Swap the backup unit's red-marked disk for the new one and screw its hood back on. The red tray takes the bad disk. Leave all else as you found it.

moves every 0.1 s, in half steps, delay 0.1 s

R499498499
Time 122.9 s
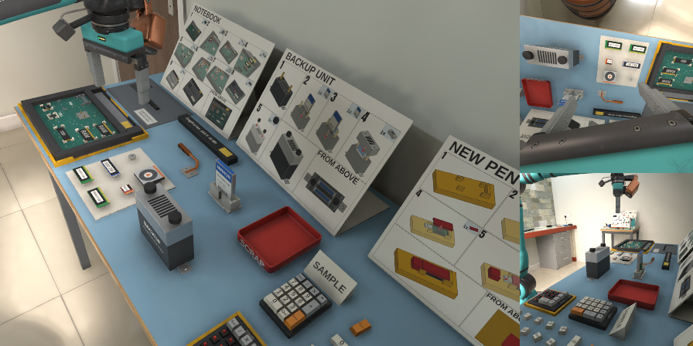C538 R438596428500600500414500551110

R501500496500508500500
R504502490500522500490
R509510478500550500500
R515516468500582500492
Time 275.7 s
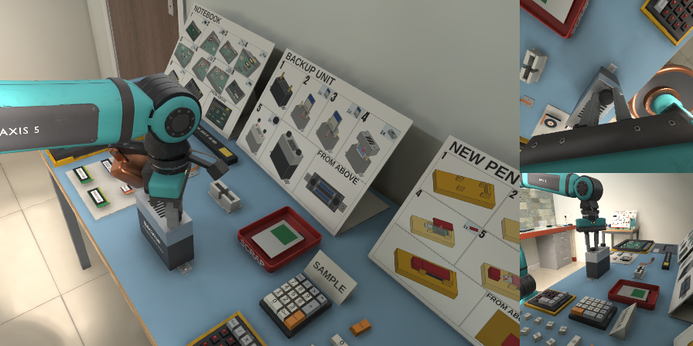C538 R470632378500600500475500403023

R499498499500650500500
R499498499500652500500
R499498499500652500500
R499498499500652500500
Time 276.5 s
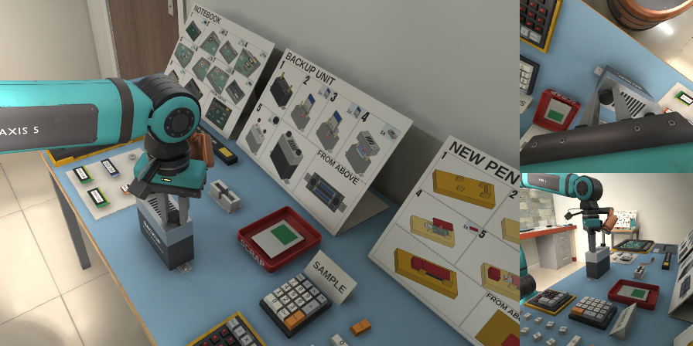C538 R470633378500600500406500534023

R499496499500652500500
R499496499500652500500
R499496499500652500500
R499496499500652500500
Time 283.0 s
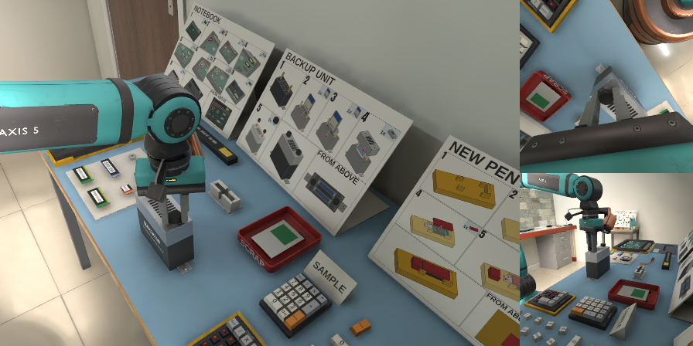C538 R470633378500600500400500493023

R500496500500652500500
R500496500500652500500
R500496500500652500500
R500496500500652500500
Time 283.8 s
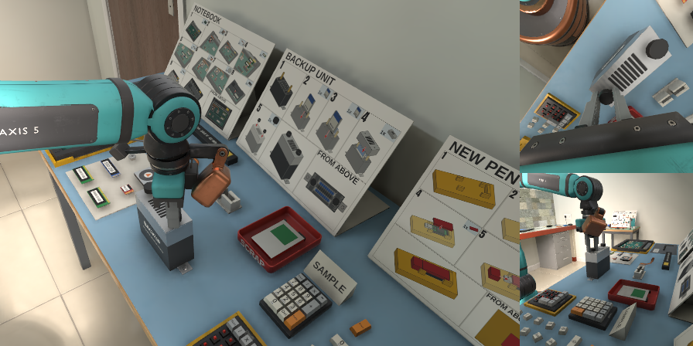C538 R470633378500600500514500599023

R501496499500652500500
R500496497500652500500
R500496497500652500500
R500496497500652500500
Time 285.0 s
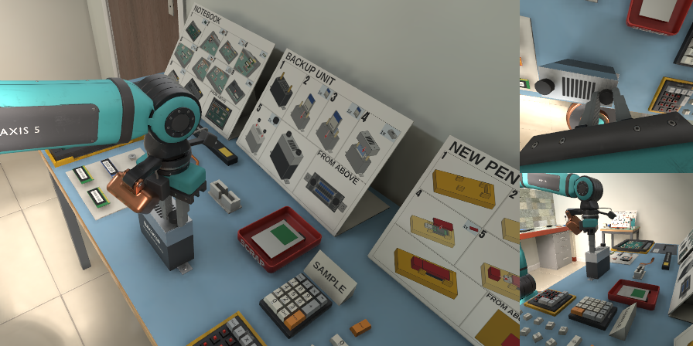C538 R470633378500600500588500452023

hold
hold
R499496499500454500511
R499496499500408500500
R499496499500368500500
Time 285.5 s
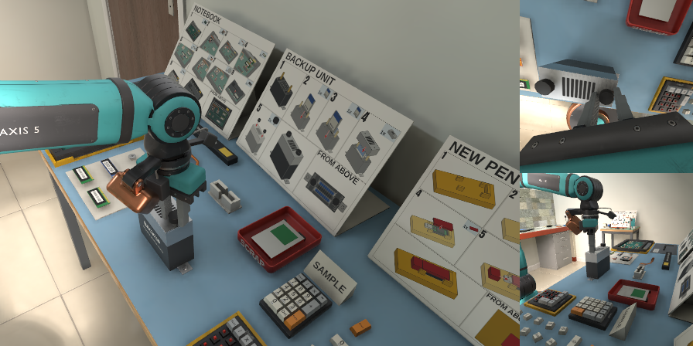C538 R470633378500600500589500455034

R499498499500354500500
R499498499500350500500
R499498499500348500500
R499498499500348500500
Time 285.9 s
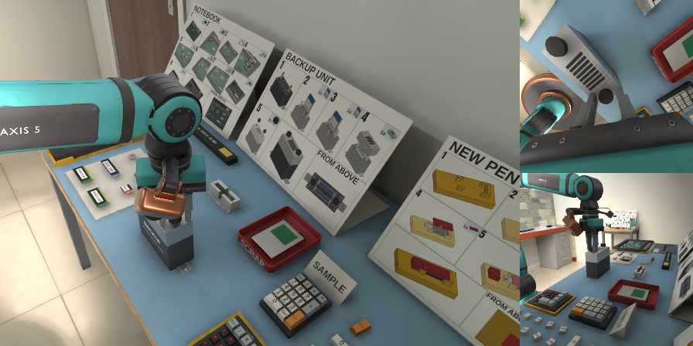C538 R471632378500600500593500538034

R497498497500348500500
R497498497501348499500
R497498500501348499500
R497498500501348499500
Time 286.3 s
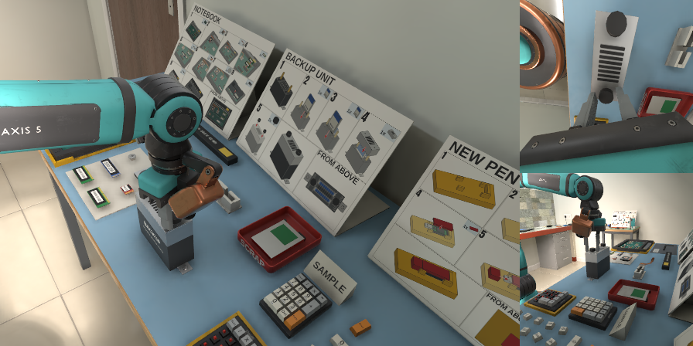C538 R471632378499600500534500594034

R497498500500348500500
R499498499500348500500
R499498499500348500500
R499496499501348499500
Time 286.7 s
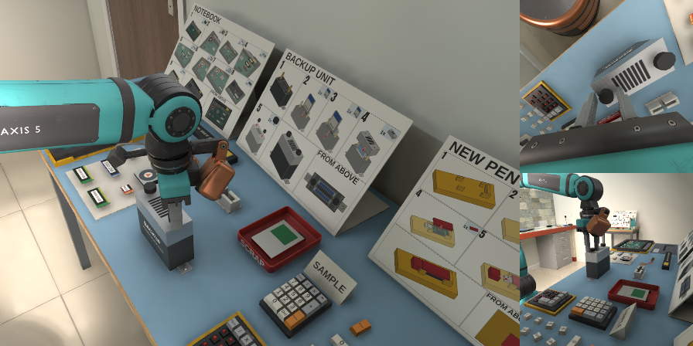C538 R470633378500600500462500593034

R499496499501348499500
R499496499501348501500
R499498499500348500500
R499498499500348500500
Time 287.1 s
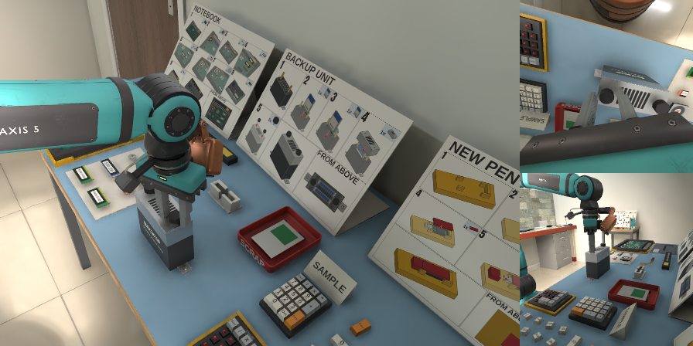C538 R470632378500600500403500524034

R499498499500348500500
R499498499500348500500
R499498499500348500500
R497498500500348500500
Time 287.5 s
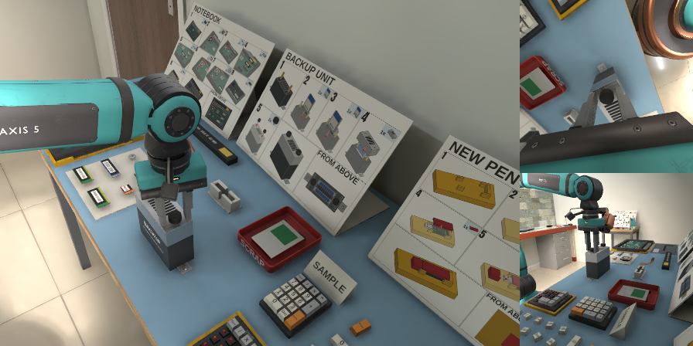C538 R471632378500600500412500453034

R497498500500348500500
R497498500500348500500
R499498499500356500500
R499498499500394500500
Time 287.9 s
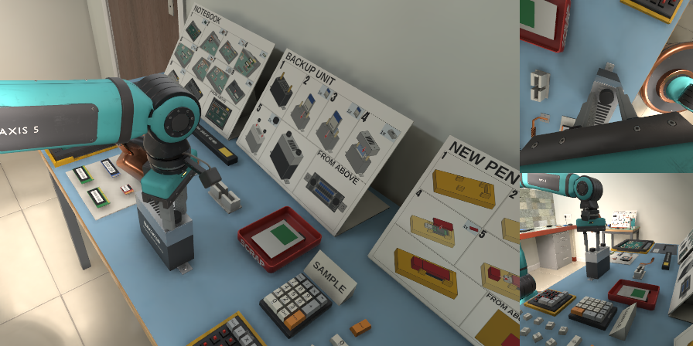C538 R470632378500600500486500401034

hold
hold
R499498499499494501466
hold
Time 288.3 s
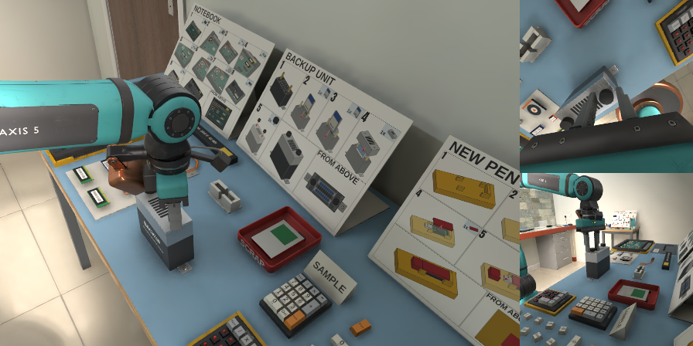C538 R470633378500600500522500402033

hold
R499496499500500500500
R499496499500508500500
R499496499500546500500
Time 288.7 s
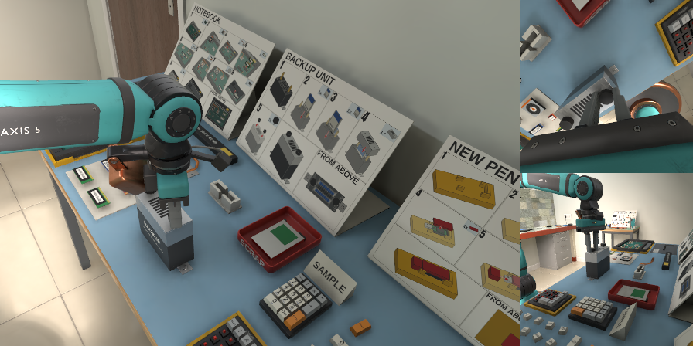C538 R470633378500600500522500402023

R499496499500592500500
R499496499500628500500
R499496499499644499500
R499496499500650500500
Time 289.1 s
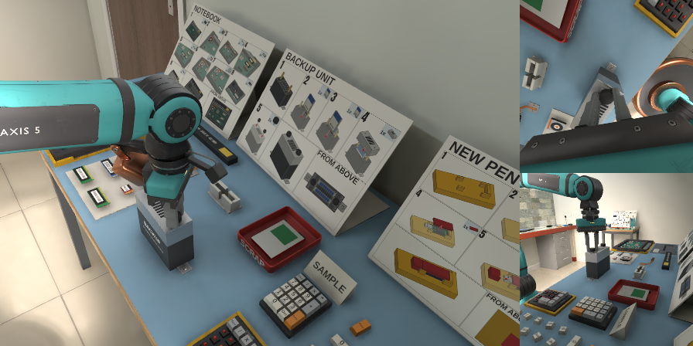C538 R470633378500600500465500406023

R499496499500652500500
R499496499500652500500
R499496499499652501500
R499496499499652501500
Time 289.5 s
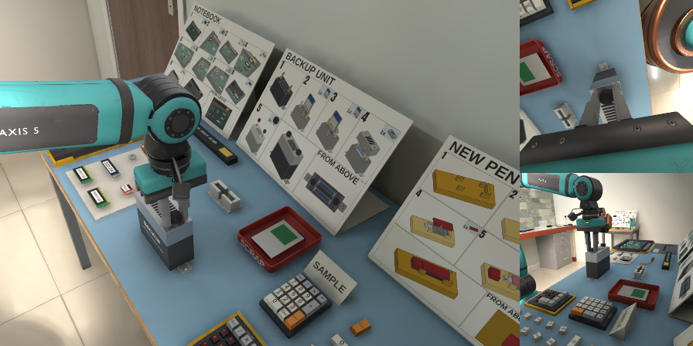C538 R470633378500600501407500463023

R499496499499652501500
R499496499500652500500
R500496500500652500500
R500496500500652500500
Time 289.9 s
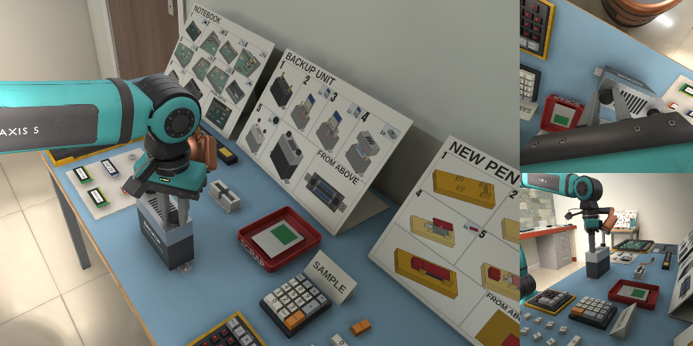C538 R470633378500600500410500544023

R500496500500652500500
R500496500500652500500
R500496500500652500500
R500496500500652500500
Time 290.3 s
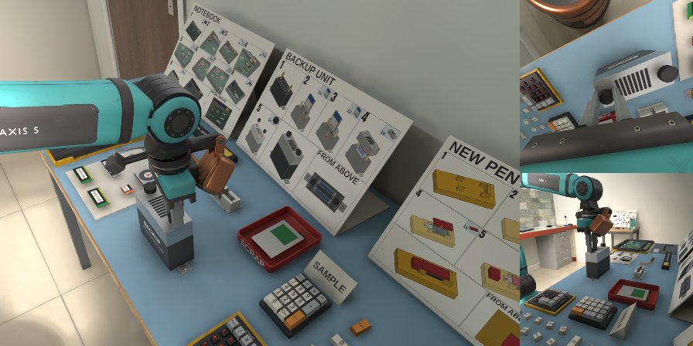C538 R470633378500600500473500596023

R500496500500652500500
R500496500500652500500
R500496497500652500500
R500496497500652500500
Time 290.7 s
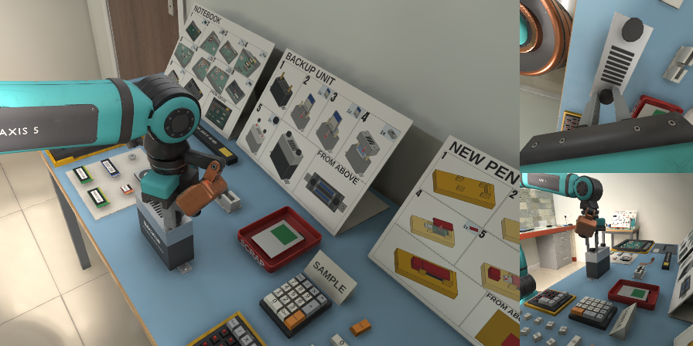C538 R470633378500600500553500585023

R500496497499652501500
R500496497499652501500
R500496497499652501500
R500496497499652501500
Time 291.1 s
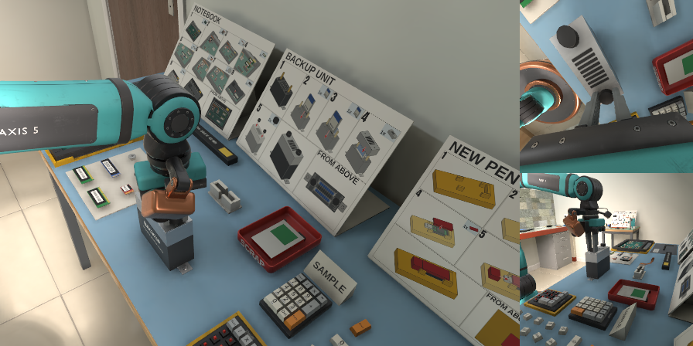C538 R470633378500600500599500517023

R499496499499644501500
R499496499499606501500
hold
hold
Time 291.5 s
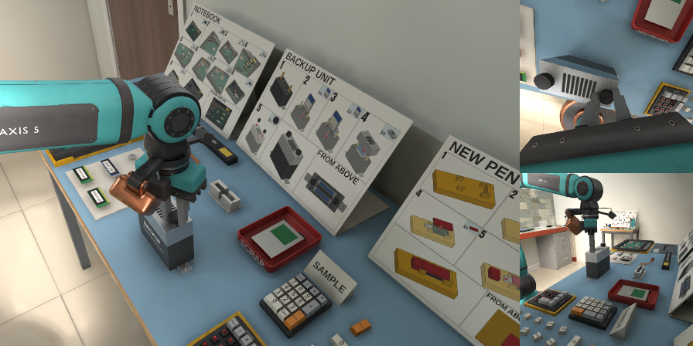C538 R470633378500600500590500457023

hold
hold
hold
R499496499501454501511
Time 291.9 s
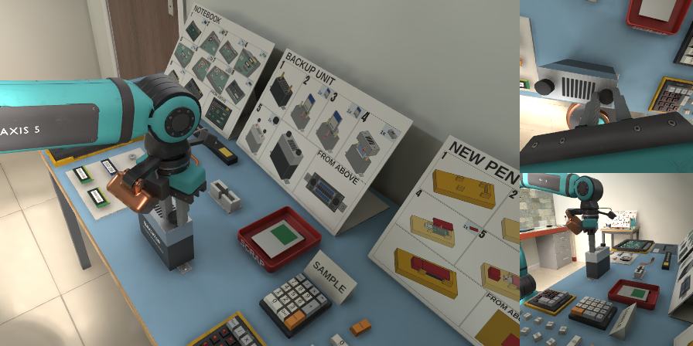C538 R470633378500600500588500452023

R499496499501408501500
R499496499500370500500
R499498499500354500500
R499498499500350500500
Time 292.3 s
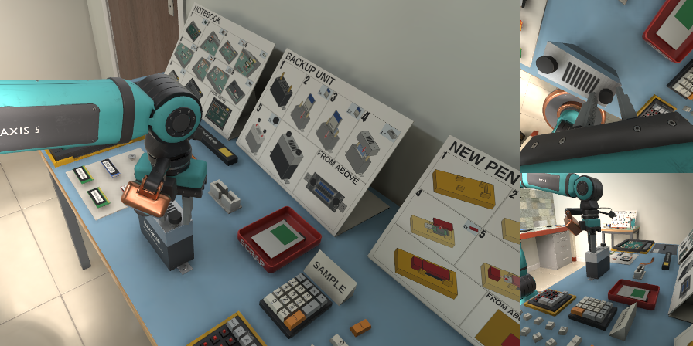C538 R471632378500600500600500507034

R499498499500348500500
R499498499500348500500
R497498497501348499500
R496498499501348499500
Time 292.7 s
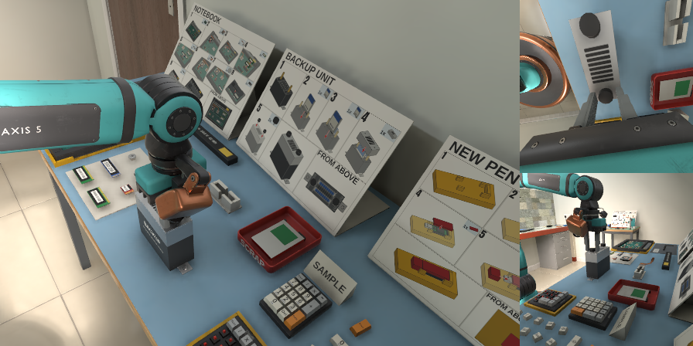C538 R471632378499600500561501579034

R496498499501348499500
R497498500500348500500
R499498499500348500500
R499498499500348500500
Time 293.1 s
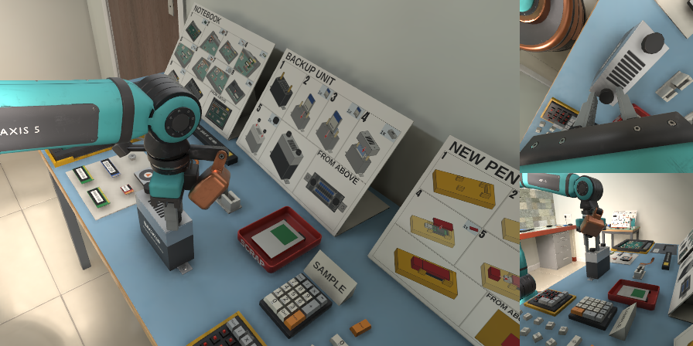C538 R470633378500600500482500598034

R499496499501348499500
R499496499501348499500
R499496499500348500500
R499498499500348500500
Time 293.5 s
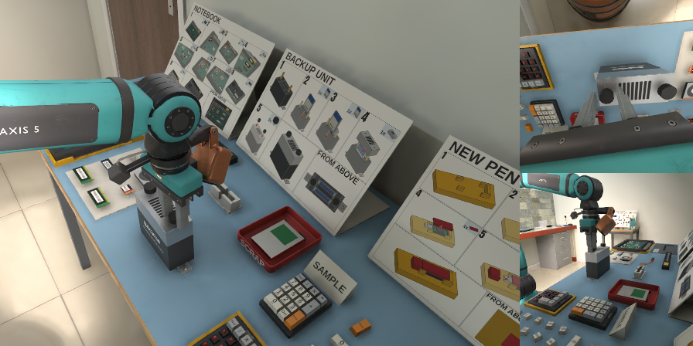C538 R470632378500600500415500553034

R499498499500348500500
R499498499501348501500
R499498499501348501500
R499498499500348500500
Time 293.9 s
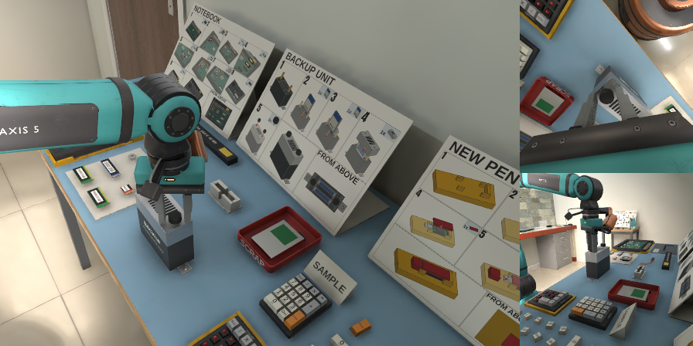C538 R470632378500600500404500472034

R497498500500348500500
R497498500500348500500
R497498500500348500500
R499498499500348500500
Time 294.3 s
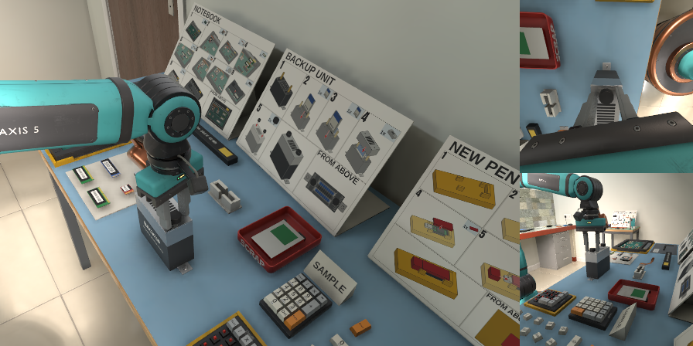C538 R470632378500600500448500415034

R499498499500356500500
R499498499500394500500
hold
hold
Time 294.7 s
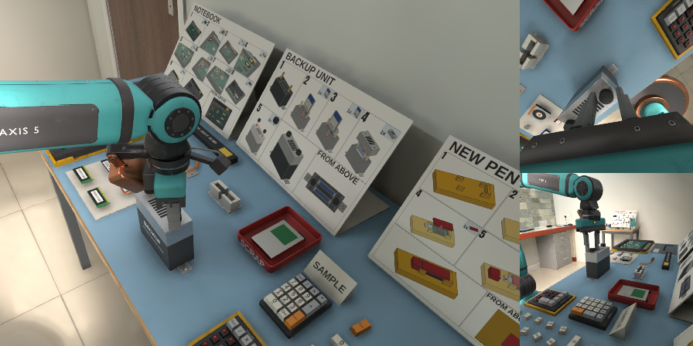C538 R470633378500600500520500402034

R499496499500494500466
hold
hold
hold
R499496499500508500500
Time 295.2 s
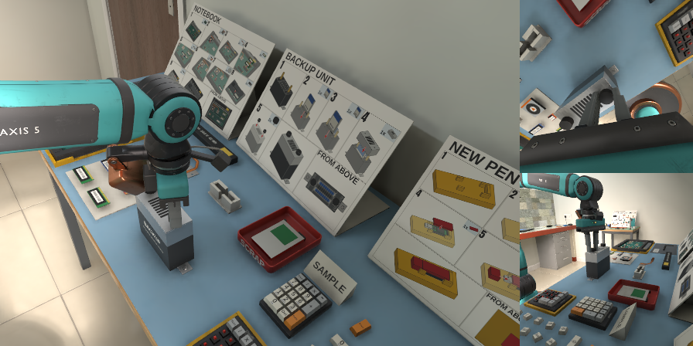C538 R470633378500600500523500403023

R499496499500546500500
R499496499500592500500
R499496499500628500500
R499496499500644500500
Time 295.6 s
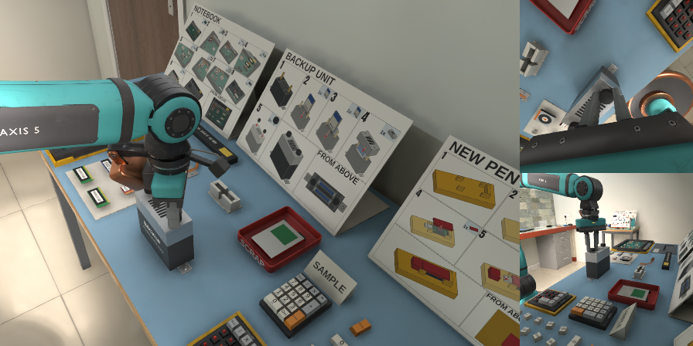C538 R470633378500600500485500401023

R499496499500650500500
R499496499499652501500
R499496499499652501500
R499496499499652501500
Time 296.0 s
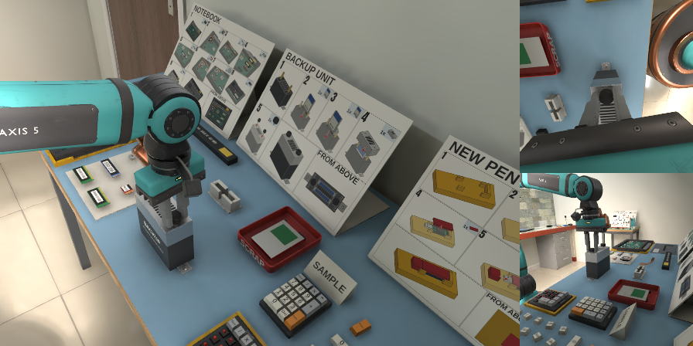C538 R470633378500600500417500445023

R499496499500652500500
R499496499500652500500
R499496499500652500500
R499496499500652500500
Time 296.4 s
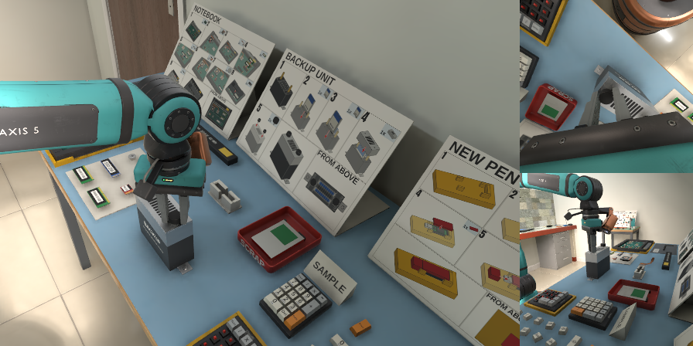C538 R470633378500600500401500514023

R499496499500652500500
R500496500500652500500
R500496500500652500500
R500496500500652500500
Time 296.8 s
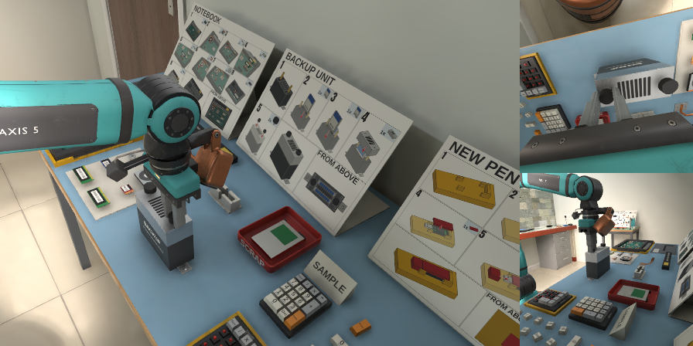C538 R470633378500600500444500583023

R500496500500652500500
R500496500500652500500
R499496499500652500500
R499496499500652500500
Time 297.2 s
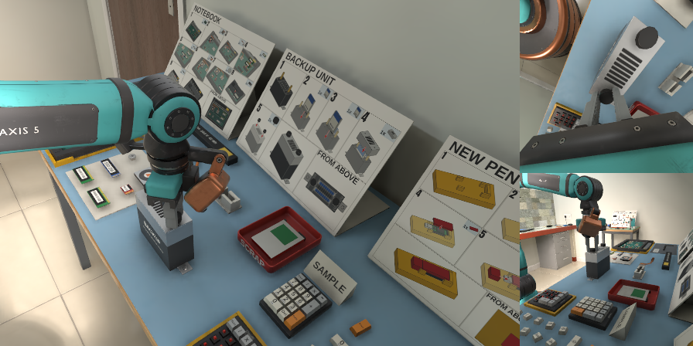C538 R470633378500600500524500597023

R500496497500652500500
R500496497500652500500
R500496497500652500500
R500496497500652500500
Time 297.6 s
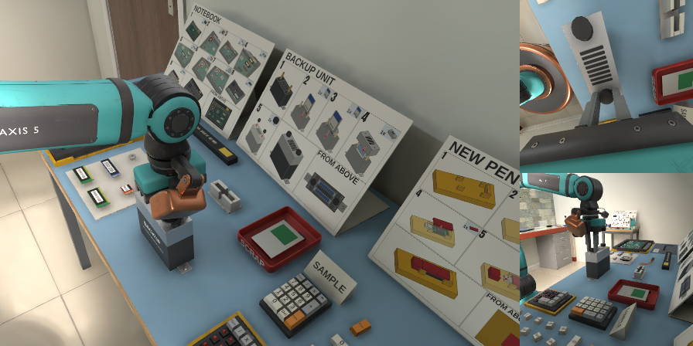C538 R470633378500600500588500547023

R499496499500654500500
R499496499500646500500
R499496499500608500500
R499496499500564500500
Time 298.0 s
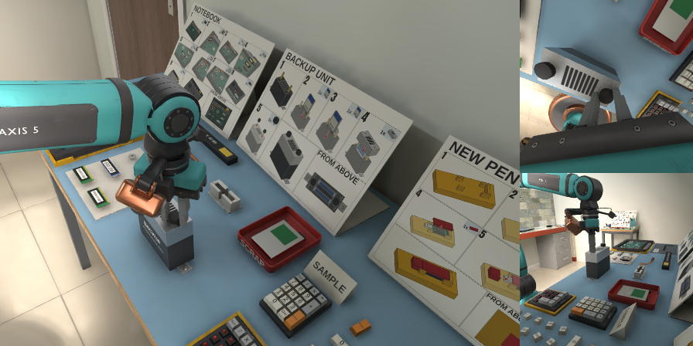C538 R470633378500600500593500462024

hold
hold
hold
R499496499500502500500
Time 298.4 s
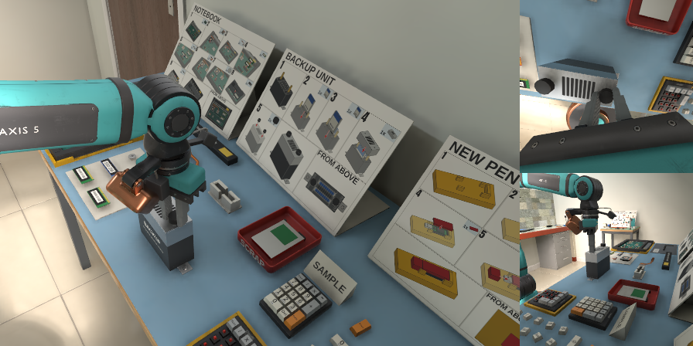C538 R470633378500600500588500452023

R500496500500502500517
hold
hold
R499498499
R497492497
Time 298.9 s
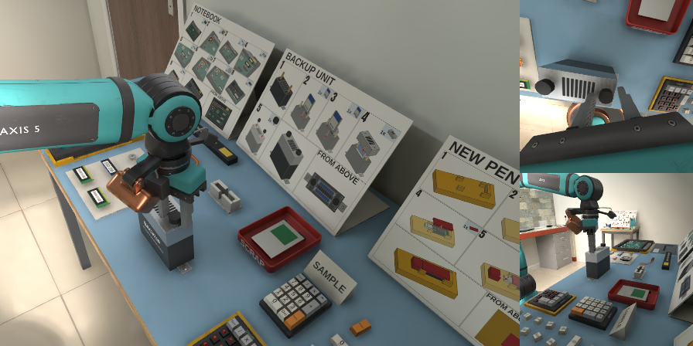C538 R471632378500600500587500451040

R497480497
R499454499500500500518
R497422500
R497394500500500500540
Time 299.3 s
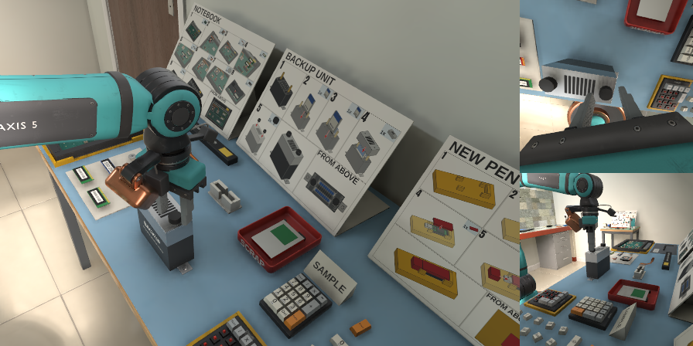C538 R471629378500600500587500451055

R497378500500500500540
R499382499500500500531
R499404499
R499436499
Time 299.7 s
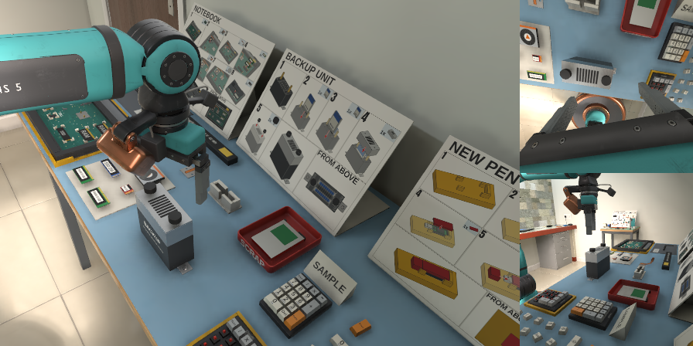C538 R471609378500600500587500451110

hold
hold
R499494499
hold
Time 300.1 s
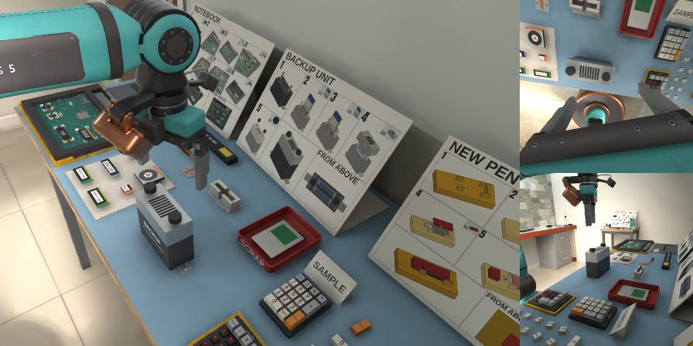C538 R471605378500600500587500451110

hold
hold
hold
hold
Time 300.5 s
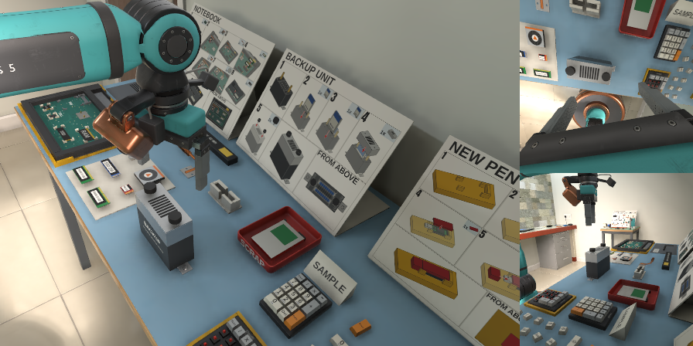C538 R471605378500600500587500451110

hold
hold
hold
